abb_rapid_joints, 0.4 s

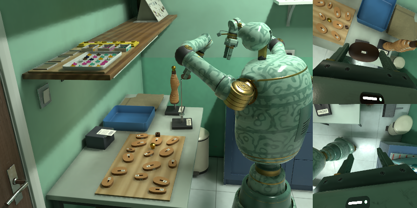R joints 118 70 -85 84 -121 131 -72, 481 -435 322, 11 23 -97, 70 -71 -9, 70. L joints 124 2 -95 85 -137 129 69, 504 4 318, 40 30 -87, 59 -81 0, 89. Torso joints 316. Base. Camera -478 1397 843, 61 -70 -38, -77 -64 -5
T_ROB_R: MoveAbsJ [117.7,69.7,-85.0,83.9,-121.4,130.5,-72.0], vmax, fine, tool0;
T_ROB_R: g_MoveTo 69.5;
T_ROB_L: MoveAbsJ [124.1,1.9,-94.8,84.8,-136.7,128.9,68.8], vmax, fine, tool0;
T_ROB_L: g_MoveTo 89.1;
Set_torso [316.2];
Set_base [0.0,0.0,0.0];

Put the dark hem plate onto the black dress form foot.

T_ROB_L: MoveAbsJ [123.0,4.4,-95.9,84.3,-137.3,126.6,67.3], vmax, fine, tool0;
T_ROB_L: g_MoveTo 85.1;
Set_base [-0.1,-0.1,0.0];
